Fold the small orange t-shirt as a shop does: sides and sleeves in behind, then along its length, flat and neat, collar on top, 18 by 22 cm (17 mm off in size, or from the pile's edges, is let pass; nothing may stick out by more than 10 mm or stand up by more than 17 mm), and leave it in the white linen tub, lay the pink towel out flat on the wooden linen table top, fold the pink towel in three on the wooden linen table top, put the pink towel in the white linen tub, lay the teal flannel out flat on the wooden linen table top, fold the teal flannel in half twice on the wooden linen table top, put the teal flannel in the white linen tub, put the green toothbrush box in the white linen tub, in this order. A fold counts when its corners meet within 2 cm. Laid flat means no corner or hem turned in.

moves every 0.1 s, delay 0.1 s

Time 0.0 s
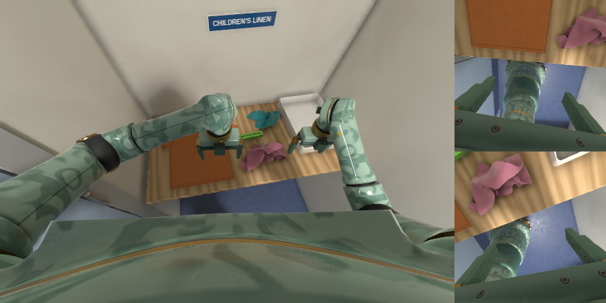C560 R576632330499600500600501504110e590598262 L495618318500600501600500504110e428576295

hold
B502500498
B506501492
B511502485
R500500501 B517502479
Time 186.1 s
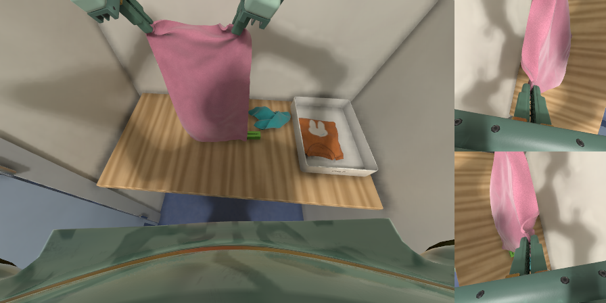C560 R505537352469582549507451587004e590511307 L457537355531584545493549413004e389523290

R499490509503500500500 L497489509503500499500
R498491511504500500500 L496491511504500499500
R496492515506501499500 L494492515506500499500
R494492518507500499500 L492492518507500499500
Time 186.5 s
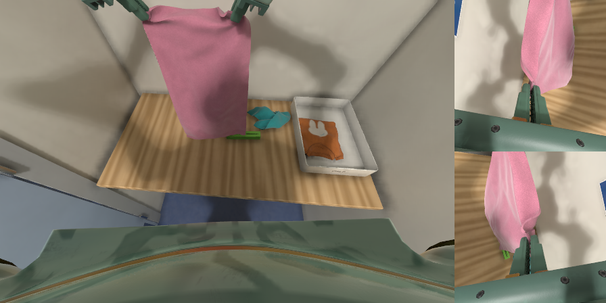C560 R504533356469580552507447584004e588510308 L456533360532581549493554416004e390522291

R492492523508500500500 L488492523508500499500
R491492527508500500500 L486492527508500499500
R489493530509500499500 L484494530509500499500
R487494531510500499500 L482494532509500498500
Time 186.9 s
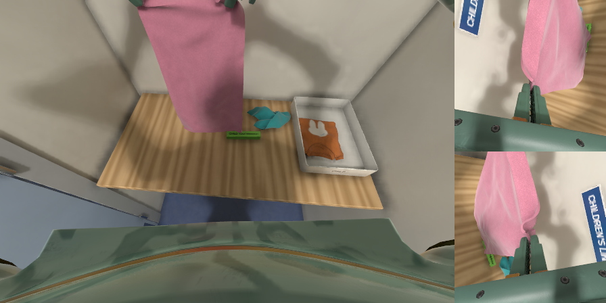C560 R500530367470574560506438579004e583511310 L451529371533575557494562422004e391524292

R487496532510501499500 L482495533510500498500
R488497532510501499500 L484497533510500499500
R488499533510500499500 L484499534510499499500
R488501535510500500500 L483500535510499499500
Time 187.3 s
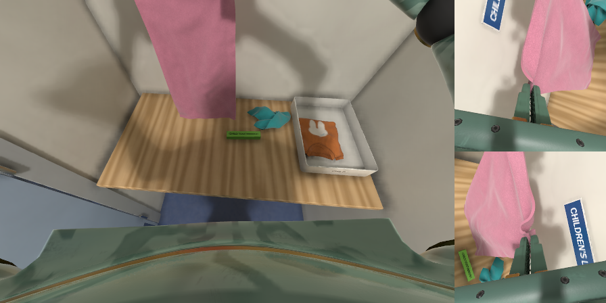C560 R495529381471566570505428570004e574513312 L443528385535566566495572431004e393528294

R487502536510500500500 L483502535510500499500
R487502535510500499500 L483502535510500499500
R489502532509501499500 L486503533509499500500
R491502529509501499500 L489503529509499500500
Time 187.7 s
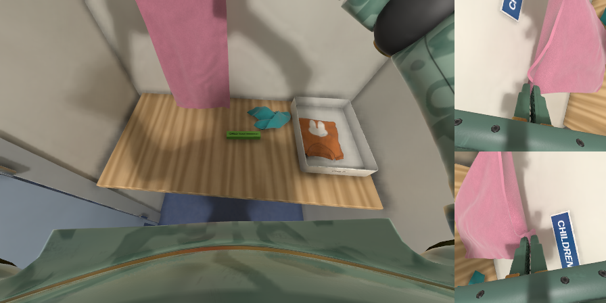C560 R488530396471557577505420560004e564517314 L437529400537557574496580440004e398532297

R494503525509500499500 L491503524509499499500
R497503520508500499500 L493503520508499499500
R499503517506500500500 L496503517506500500500
R500504515505501500500 L497503515504500500500
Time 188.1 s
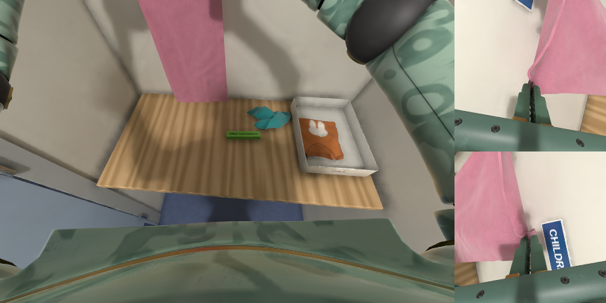C560 R485532406472548583504414551004e555520314 L433531410537548579497586450004e403534300

R500504513504501500500 L498503513504499500500
R501504511503500499500 L498503511504499500500
R501503509503500499500 L497504509503499500500
R501503508503501500500 L498503508503499500500
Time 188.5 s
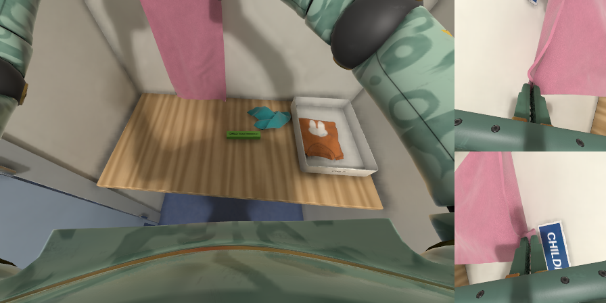C560 R485534412472544585503412547004e550522314 L433533416538544582497589454004e408534303

R501503507503501500500 L498503507
R501503506 L498503506502499500500
R502503505502500500500 L499502505503499500500
R501503504503500499500 L499502504
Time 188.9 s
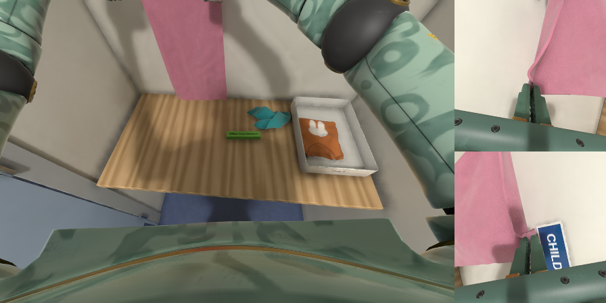C560 R484535415472542587504410544004e547523313 L432535419537541583497590456004e411534304

R502503504 L499502503502500500500
R502503503502501500500 L499502502502500500500
R502502502 L499502502
R502502502 L499501502502499500500
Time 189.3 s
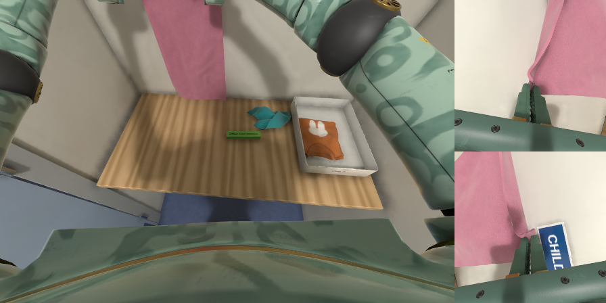C560 R484537417472539588503409541004e546524313 L432537421538539584497591459004e413534305

R502501501501501500500
L499499499
hold
L499499499500500500500
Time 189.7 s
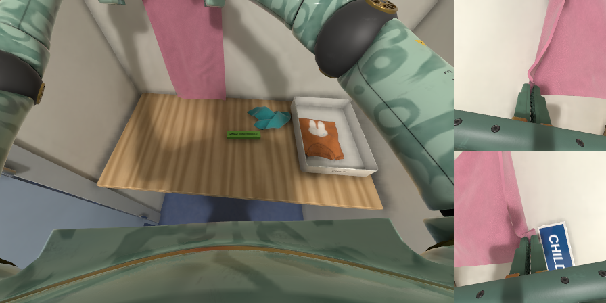C560 R484538417472538588504409541004e546525313 L432537421537538585497592460004e413535305

hold
hold
hold
hold
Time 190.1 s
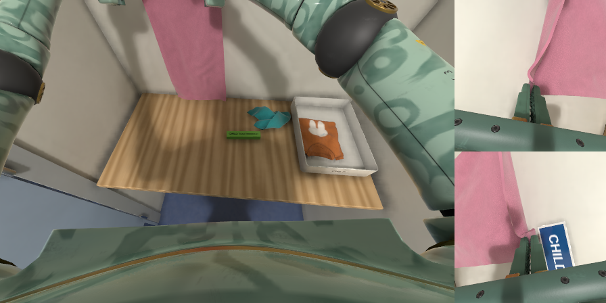C560 R484538417472538588504409541004e546525313 L432537421538538584497592460004e413535305

hold
hold
hold
hold
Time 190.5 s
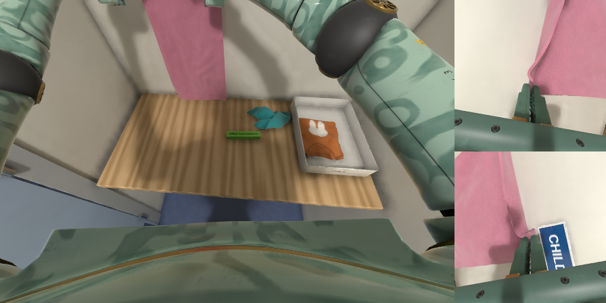C560 R484538417472538588504409541004e546525313 L432537421538538584497592460004e413535305

hold
hold
hold
hold
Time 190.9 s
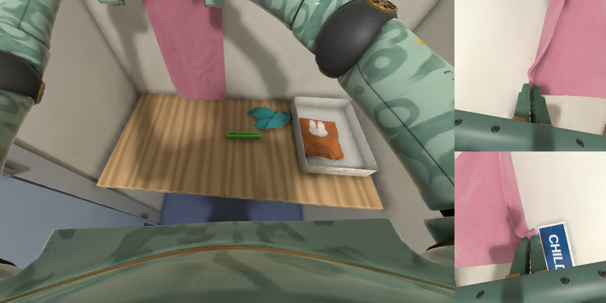C560 R484538417472538588504409541004e546525313 L432537421538538584497592460004e413535305

hold
hold
hold
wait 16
R501500498500500500500 L499500497
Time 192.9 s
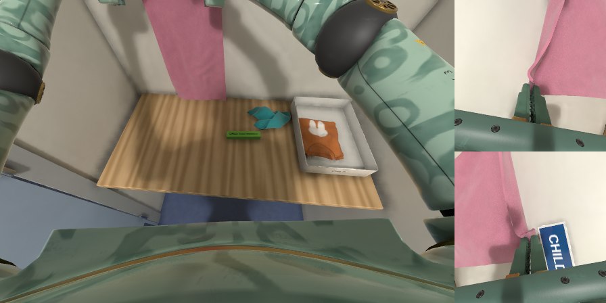C560 R484538417472538588504409541004e546525313 L432537421538538584497592460004e413535305

R500501496499500500500 L498501495499500500500
R500501494 L497502493498500500500
R500502493498501500500 L497502493498500500500
R500503493 L497503492498499501500
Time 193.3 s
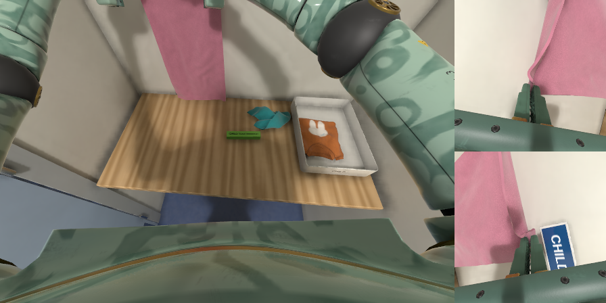C560 R484538416472539588504409542004e547525313 L432538420538540584497591458004e411536304

R500504492498500500500 L497503492498499501500
R499505491497500500500 L498504491498500500500
R500505491 L497506490497500500500
R499506489497501500500 L497507488497500500500
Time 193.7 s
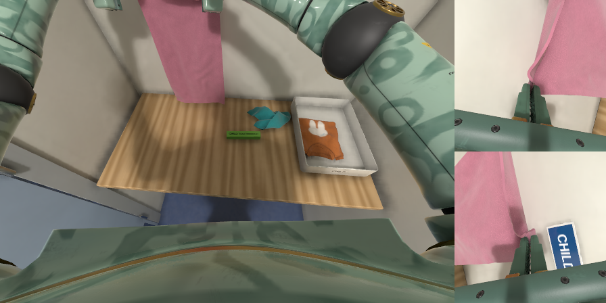C560 R483541412472542586504411545004e549526314 L431540416537543583497589455004e408538302

R499508488497501500500 L497507487497500500500
R499509487497500500500e508501502 L497508486497500500500
R499510485496500500500e510500501 L497510484497500501500
R498513482495501500500 L498513481496500501500e481505488
